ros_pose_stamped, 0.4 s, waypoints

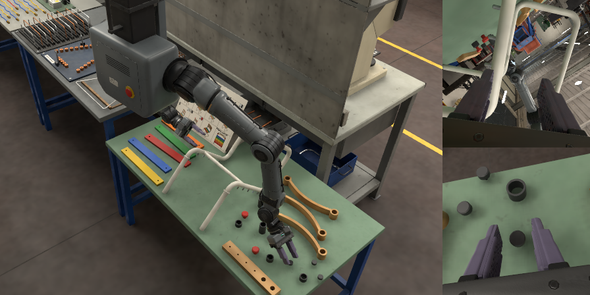R 121 -713 45, -9 -70 -71, -99 13 0, 39. L 311 -10 144, -1 -99 -15, 69 -12 72, 56. Base. Camera -913 -1208 1593, 57 49 -66, 67 -74 3
right_pose: {position: {x: 0.1214, y: -0.7133, z: 0.0449}, orientation: {x: 0.609, y: -0.695, z: 0.253, w: 0.286}}
right_gripper: {position: 0.0386}
left_pose: {position: {x: 0.3113, y: -0.0096, z: 0.1444}, orientation: {x: 0.706, y: 0.278, z: -0.244, w: 0.603}}
left_gripper: {position: 0.0561}
base: {forward: 0.0000, left: 0.0000, turn_left: 0.000}

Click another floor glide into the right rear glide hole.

right_pose: {position: {x: 0.1230, y: -0.7193, z: 0.0241}, orientation: {x: 0.606, y: -0.697, z: 0.252, w: 0.287}}
right_gripper: {position: 0.0393}
left_pose: {position: {x: 0.3114, y: -0.0094, z: 0.1445}, orientation: {x: 0.706, y: 0.277, z: -0.243, w: 0.604}}
base: {forward: 0.0000, left: 0.0002, turn_left: 0.000}
